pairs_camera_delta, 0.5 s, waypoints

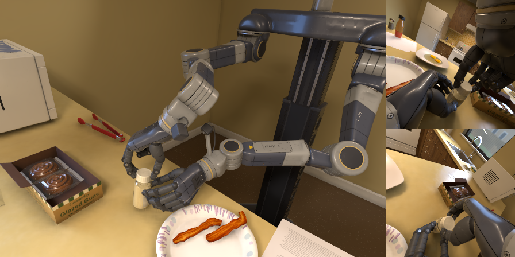R -119 108 569, -8 88 46, -100 -9 0, 30, tips 22 25 124, 23 71 125, 6 70 125, -10 43 56, -22 42 51. L -107 152 584, -94 25 22, 12 -36 93, 25, tips 14 -27 123, 21 -70 125, 4 -65 123, -12 -63 121, -28 -66 109. Camera 1380, 6 -88 -46

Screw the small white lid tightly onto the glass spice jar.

R: position x=-4 y=+2 z=-4 rotation rx=+0.2 ry=+0.0 rz=-1.0 grip=-15 thumb thumb_x=-2 thumb_y=+27 thumb_z=-10 index index_x=-2 index_y=-18 index_z=-5 middle middle_x=+0 middle_y=-14 middle_z=-5 ring ring_x=+0 ring_y=+0 ring_z=+0 little little_x=+0 little_y=+0 little_z=+0 | L: position x=-3 y=-2 z=+2 rotation rx=-0.2 ry=+0.1 rz=+0.2 grip=+24 thumb thumb_x=+1 thumb_y=+14 thumb_z=+0 index index_x=+1 index_y=-15 index_z=-1 middle middle_x=+0 middle_y=-15 middle_z=+1 ring ring_x=+0 ring_y=-18 ring_z=+0 little little_x=+0 little_y=-17 little_z=+0
